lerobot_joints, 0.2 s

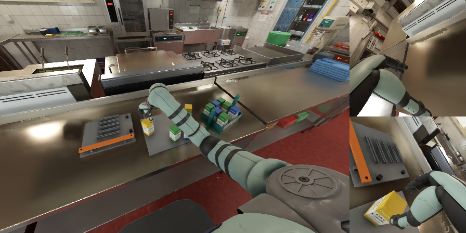R joints 47 14 -18 95 62 -109 44, 551 -63 134, 0 0 -100, 87 49 0, 53, tips 13 6 104, 18 72 105, 3 73 105. L joints 130 113 -113 111 -133 95 -148, 420 505 335, 0 0 -100, -77 -64 0, 81, tips 13 10 103, 18 -89 104, 3 -90 105. Torso joints 296. Base. Head -22 41. Camera 109 -29 568, 65 -28 -71, -37 -93 3
{"right_j1.pos": 47.3, "right_j2.pos": 13.7, "right_j3.pos": -17.9, "right_j4.pos": 94.7, "right_j5.pos": 62.1, "right_j6.pos": -109.4, "right_j7.pos": 43.7, "right_grip.pos": 66, "right_thumb_x.pos": 12.5, "right_thumb_y.pos": 6.4, "right_thumb_z.pos": 104.4, "right_index_x.pos": 17.6, "right_index_y.pos": 72.3, "right_index_z.pos": 105.2, "right_middle_x.pos": 3.5, "right_middle_y.pos": 72.6, "right_middle_z.pos": 105.3, "left_j1.pos": 130.1, "left_j2.pos": 112.7, "left_j3.pos": -112.5, "left_j4.pos": 110.6, "left_j5.pos": -132.6, "left_j6.pos": 95.0, "left_j7.pos": -147.7, "left_grip.pos": 100, "left_thumb_x.pos": 12.7, "left_thumb_y.pos": 10.3, "left_thumb_z.pos": 103.3, "left_index_x.pos": 17.8, "left_index_y.pos": -89.0, "left_index_z.pos": 104.3, "left_middle_x.pos": 3.4, "left_middle_y.pos": -89.5, "left_middle_z.pos": 105.2, "t1.pos": 296.3, "forward.pos": 0.0, "left.pos": 0.0, "turn_left.pos": 0.0, "pan.pos": -22.0, "tilt.pos": 41.0}

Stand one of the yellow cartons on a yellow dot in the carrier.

{"right_j1.pos": 47.2, "right_j2.pos": 13.9, "right_j3.pos": -17.9, "right_j4.pos": 94.8, "right_j5.pos": 62.2, "right_j6.pos": -109.4, "right_j7.pos": 43.6, "right_grip.pos": 66, "right_thumb_x.pos": 12.8, "right_thumb_y.pos": 6.0, "right_thumb_z.pos": 104.4, "right_index_x.pos": 17.7, "right_index_y.pos": 72.0, "right_index_z.pos": 105.2, "right_middle_x.pos": 3.4, "right_middle_y.pos": 72.4, "right_middle_z.pos": 105.3, "left_j1.pos": 130.1, "left_j2.pos": 112.7, "left_j3.pos": -112.5, "left_j4.pos": 110.6, "left_j5.pos": -132.7, "left_j6.pos": 95.1, "left_j7.pos": -147.7, "left_grip.pos": 100, "left_thumb_x.pos": 12.7, "left_thumb_y.pos": 10.3, "left_thumb_z.pos": 103.3, "left_index_x.pos": 17.8, "left_index_y.pos": -89.0, "left_index_z.pos": 104.3, "left_middle_x.pos": 3.4, "left_middle_y.pos": -89.5, "left_middle_z.pos": 105.2, "t1.pos": 296.2, "forward.pos": 0.0, "left.pos": 0.1, "turn_left.pos": 0.0, "pan.pos": -21.8, "tilt.pos": 41.0}
